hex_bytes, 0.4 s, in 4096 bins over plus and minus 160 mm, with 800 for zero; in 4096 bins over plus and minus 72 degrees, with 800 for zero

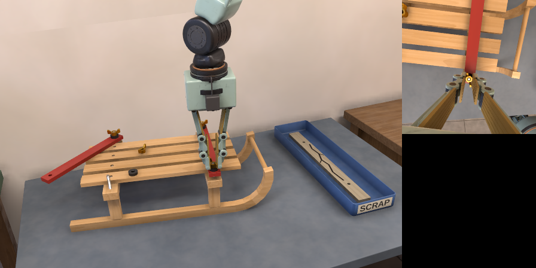R 0 573 931, 0 100 1, 100 0 10, 17. Base. Camera 764, -3 47 88, 100 5 0

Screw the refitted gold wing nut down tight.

80080080080080184FEA9800800800
